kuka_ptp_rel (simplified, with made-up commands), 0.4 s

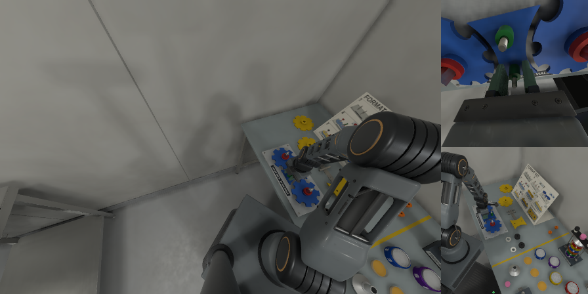R joints -9 34 126 0 21 47, 409 55 902, -1 0 -100, -61 -79 1, 29. Torso joints 588. Base. Camera -3 204 1600, 43 28 -86, 55 -84 0

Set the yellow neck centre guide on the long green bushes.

PTP_REL {A1 2.71, A2 -6.55, A3 -0.42, A4 0.50, A5 7.05, A6 -3.17}
GRIP(68.9)
